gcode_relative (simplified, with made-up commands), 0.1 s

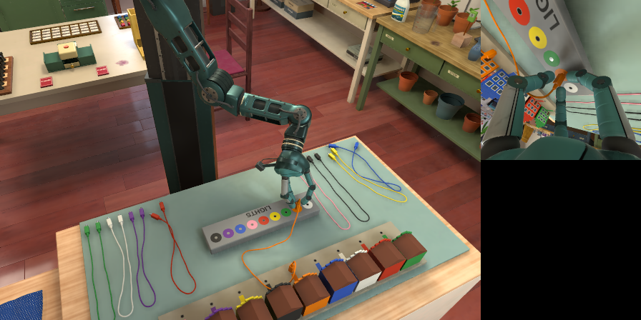R 367 404 912, 40 17 -90, -76 61 -22, 24, tips 0 -21 152, 17 10 152, -18 10 152. Base. Camera 1017 252 1708, -72 -1 -70, -2 100 0

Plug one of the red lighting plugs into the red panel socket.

G91 G1 X-2.1 Y-1.1 Z9.9 A-0.5 B0.5 C0.5 S23.9
